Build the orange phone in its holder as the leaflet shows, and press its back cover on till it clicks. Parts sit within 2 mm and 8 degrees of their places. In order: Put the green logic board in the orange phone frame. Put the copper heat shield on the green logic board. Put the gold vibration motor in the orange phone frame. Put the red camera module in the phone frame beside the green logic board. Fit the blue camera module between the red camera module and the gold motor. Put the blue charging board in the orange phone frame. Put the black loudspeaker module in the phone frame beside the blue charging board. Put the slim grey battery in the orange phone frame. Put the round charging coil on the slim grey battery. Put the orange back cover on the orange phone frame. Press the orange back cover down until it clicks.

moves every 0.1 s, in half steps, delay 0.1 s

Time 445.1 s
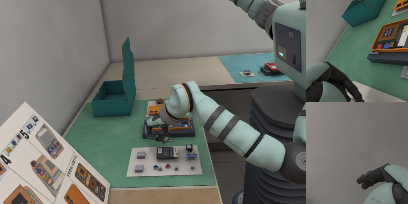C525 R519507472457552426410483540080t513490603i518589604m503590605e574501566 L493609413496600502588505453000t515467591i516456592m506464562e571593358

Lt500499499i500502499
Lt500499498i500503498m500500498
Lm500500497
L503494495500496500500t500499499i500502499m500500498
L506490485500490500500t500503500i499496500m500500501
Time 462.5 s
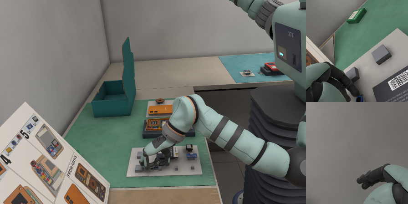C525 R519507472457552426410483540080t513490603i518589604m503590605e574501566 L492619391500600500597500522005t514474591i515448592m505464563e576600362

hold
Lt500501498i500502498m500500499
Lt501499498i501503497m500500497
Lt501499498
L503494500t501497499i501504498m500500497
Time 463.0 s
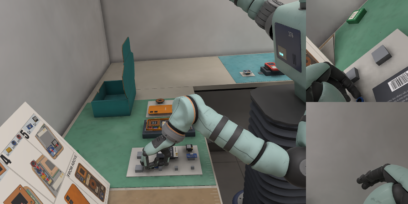C525 R519508472457552426410483540080t513490603i518589604m503590605e574501566 L491619391500600500597500522003t514473590i515451592m505464561e576600362

L503482500t500497499i500504499m500500497
L503470503500502500500
L503462519500504500500m500500498
L500460541501506502500m500499498
L500468572503512503500
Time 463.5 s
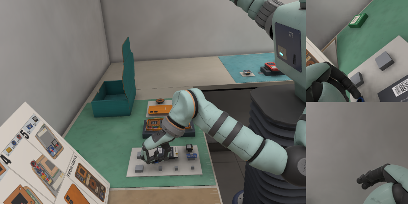C525 R519507471457552426410483540080t513490603i518589604m503590605e574501566 L492614393500600500598500521003t515473590i515452592m505463557e574599363

L503480601503516503500
L502488610503518503500e470500548
L501494608503518503500e470498545
L502496597501516504500
L502498581501514504500
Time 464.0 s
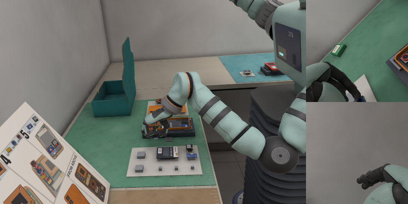C525 R519508472457552426410483540080t513490603i518589604m503590605e574501566 L492609419497600502600502507003t515473590i515452592m505463556e567599375

L501500567503512503500
L502502553503510503500
L502502537501506502500
L502504522501504502500
hold
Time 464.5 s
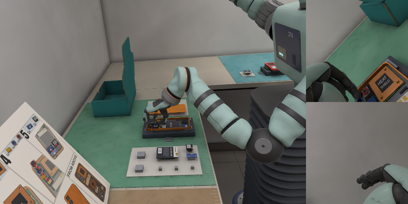C525 R519507472457552426410483540080t513490603i518589604m503590605e574501566 L492610436495600503600505497003t515473590i515452592m505463556e563599384

L501498502
hold
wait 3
L503496497
hold
L503498497
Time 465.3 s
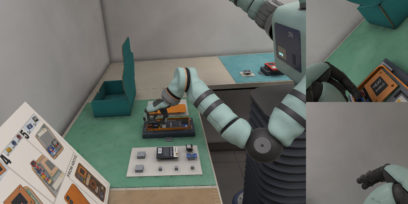C525 R519507472457552426410483540080t513490603i518589604m503590605e574501566 L492611437494600504600506496003t515473590i515452592m505463556e563599384

hold
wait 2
L500500500497494497500
L497504500496488495500
L498506501
L500504500500496500500
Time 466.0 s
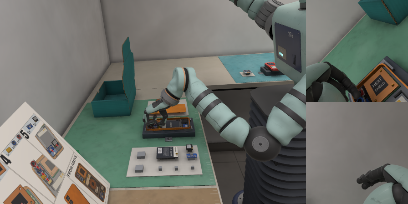C525 R519507472457552426410483540080t513490603i518589604m503590605e574501566 L491612437497600502600503501003t515473590i515452592m505463556e563599386

hold
L502498499
hold
hold
Lt500499500i500502499
Lt500500499i500501500
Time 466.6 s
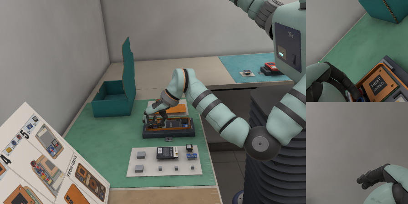C525 R519507472457552426410483540080t513490603i518589604m503590605e574501566 L491613437496600502600504502003t515473590i515452592m505463556e563600387

Lt500501500i500499500
Lt500502500i500498500
Lt500503500i500497500
Lt500503500i499496500
Li499495500
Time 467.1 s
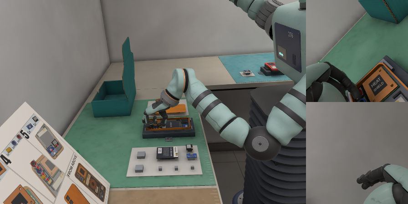C525 R519507472457552426410483540080t513490603i518589604m503590605e574501566 L491613437496600502600504502006t515475590i515451592m505463556e563600387

Li499495500
L503492500
L503484500
L502478499t500499500i500499500m500500502
L502474499m500501504
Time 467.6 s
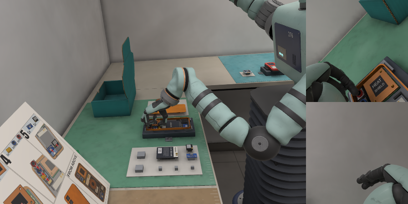C525 R519507472457552426410483540080t513490603i518589604m503590605e574501566 L491612437496600502600504502011t515477590i514445592m505463556e563599387

L503478500i500501500m500500504
L502488499m500500504
L502494499m500500503
hold
hold
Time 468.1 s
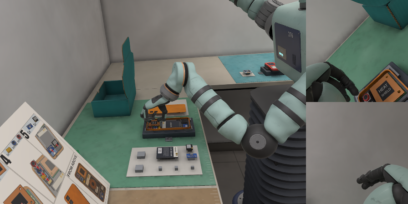C525 R519507472457552426410483540080t513490603i518589604m503590605e574501566 L491608437496600502600504502009t515476590i514445592m505463561e562599388

L510494487500502500500t499506500i499494499
L521490472t499508500i499492499e511504475
L536490452499502498500i499494500e523510462
L549492434499502498500t500503500e537516454
L560496419500504497500e550520441
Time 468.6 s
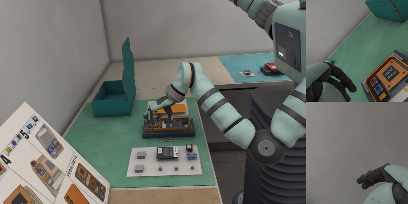C525 R519507472457552426410483540080t513490603i518589604m503590605e574501566 L497607429497600502600503500020t514483590i514438591m505463562e565600383

L567500408499504496500
L565504410497504497500
L560506416497504497500
L552512431
L541514446497502497500
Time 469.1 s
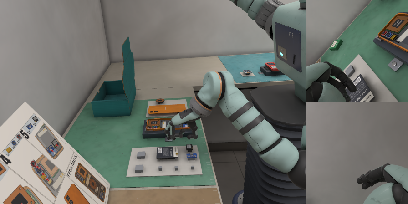C525 R519507471457552426410483540080t513490603i518589604m503590605e574501566 L513608406499600501600501496020t514484590i514438592m505463562e582605365

L526516466
L515516480
L508508491
hold
hold
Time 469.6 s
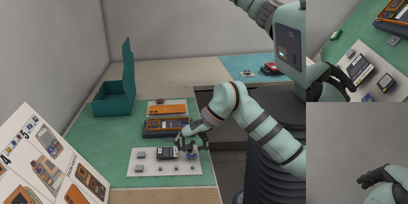C525 R519507472457552426410483540080t513490603i518589604m503590605e574501566 L518612399500600500600500496020t514484590i514438592m505463562e592605358

hold
hold
L501498502
hold
L501496502
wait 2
L500504500
L502512499503500500500
L502516499
L503516500
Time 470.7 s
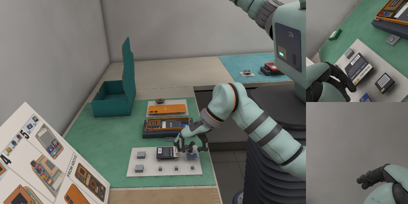C525 R519507472457552426410483540080t513490603i518589604m503590605e574501566 L518614399500600501600500496020t514484590i514438592m505463562e593605358

L503512500
L501508502
hold
hold
hold
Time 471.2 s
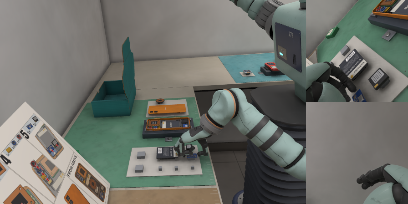C525 R519507472457552426410483540080t513490603i518589604m503590605e574501566 L518617399500600501600500496020t514484590i514438592m505463562e595606358

Lt501495500i501505500
hold
Lt500496500i500505500
Lt500501500i500501500
Lt499500500i500503499
Lt500498499i501504498m500500497
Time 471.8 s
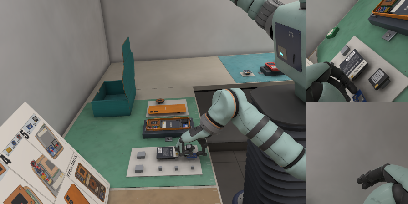C525 R519507472457552426410483540080t513490603i518589604m503590605e574501566 L518617399500600501600500496016t514481590i514442592m505463562e595606358

L502492499
L503482500t500496499i500504499
L502474506498508501500m500500497
L501470517497518500500i501505499
L502474527499532498500m500500497
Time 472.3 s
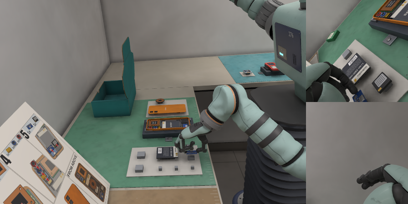C525 R519507471457552426410483540080t513490603i518589604m503590605e574501566 L518613400500600500600500491015t514480591i514442592m505463558e593605358

L501482538497544497500
L500488547497554497500
L499490555497562497500m500499498e462486508
L500492557496566495500e457488514
L502494558498566494500e452484517
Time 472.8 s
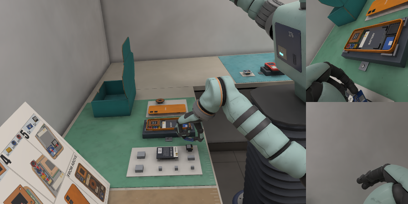C525 R519507471457552426410483540080t513490603i518589604m503590605e574501566 L518610412502600496584496445015t514480591i515443592m505462555e584601357

L502494558499566493500e450484521
L500494557499564493500
L499498555499560493500
L500498550501556494500
L502498543501550494500e460488536
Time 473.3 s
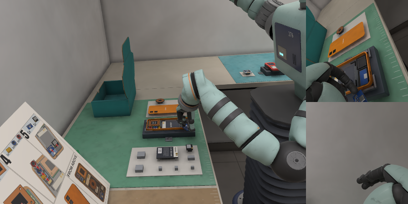C525 R519508472457552426410483540080t513490603i518589604m503590605e574501566 L518610428505600492537491407015t514480591i515443592m505462554e570596363

L502500537501544494500
L501500533499536496500
L502500527500528497500
L503500519500522497500
L502502512500514497500
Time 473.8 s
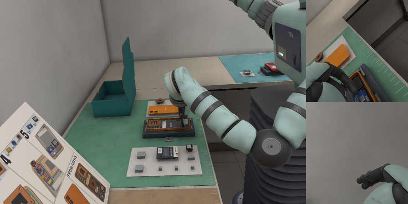C525 R519507472457552426410483540080t513490603i518589604m503590605e574501566 L518611437506599490501490401015t514480591i515443592m505462554e561592372

L501502507500508500500
hold
hold
L502496499500500500500
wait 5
L503498497
hold
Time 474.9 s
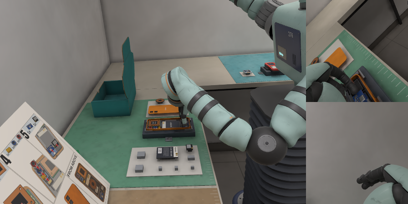C525 R519507472457552426410483540080t513490603i518589604m503590605e574501566 L517611438506599489495489401015t514480591i515443592m505462554e560592374

hold
hold
L501500502502500499500
L501504502503498497500
L502504499
L502504499
